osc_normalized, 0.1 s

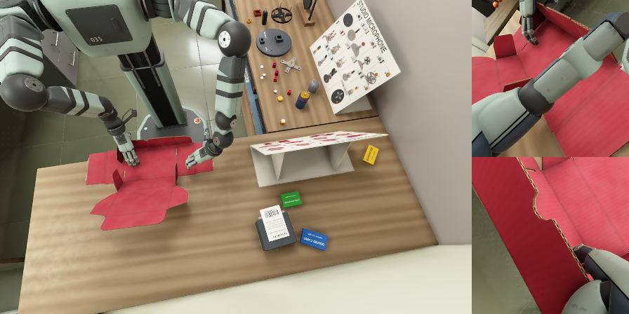R 353 -68 805, -9 -2 -100, 98 18 -9, 81, tips 13 -31 89, 18 110 89, 4 112 90, -11 111 88. L 479 236 863, 0 11 -99, -5 99 11, 81, tips 103 -2 28, 18 -110 90, 3 -110 91, -11 -111 88. Base. Camera 830 279 1754, -36 8 -93, 19 98 2

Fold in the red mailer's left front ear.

[0.000, 0.002, 0.000, 0.000, 0.000, 0.000, -1.00, 0.000, 0.000, 0.000, 0.000, 0.000, 0.000, 0.000, 0.000, 0.000, 0.000, 0.000, 0.000, -0.079, 0.079, -0.032, -0.052, -0.005, 0.007, -1.00, 0.000, 0.000, 0.000, 0.000, 0.000, 0.000, 0.000, 0.000, 0.000, 0.000, 0.000, 0.000, 0.000, 0.000, 0.000]
